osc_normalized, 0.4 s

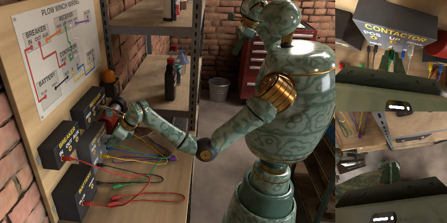R 264 -105 418, 32 12 -94, 35 -94 0, 6. L 639 409 140, 62 17 -77, 26 -96 -1, 14. Base. Camera 64 1118 794, 35 -79 -50, -92 -40 0

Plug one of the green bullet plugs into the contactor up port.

[0.000, 0.000, 0.000, 0.000, 0.000, 0.000, 0.85, 0.011, -0.002, 0.000, 0.000, 0.000, 0.000, 1.00, 0.000, 0.000, 0.000]
